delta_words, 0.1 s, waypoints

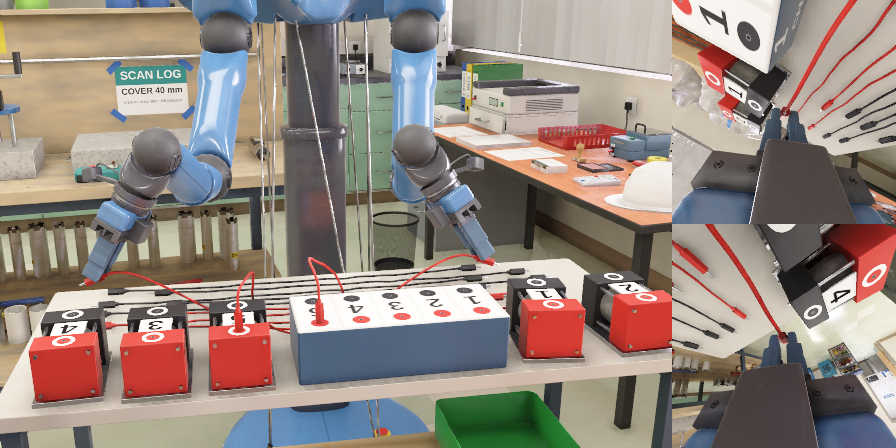R -395 419 1126, -49 87 -8, -16 -18 -97, 13. L 254 430 1234, 54 83 -15, -25 33 91, 13. Base. Camera 1399, 0 29 96, 100 1 0

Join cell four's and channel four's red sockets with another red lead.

R left 1 up 31 near 18 tipnear 5 cw 6 tipright 10 close 13 L left 33 up 31 near 21 tipnear 9 ccw 3 tipleft 9 close 12 B500500500
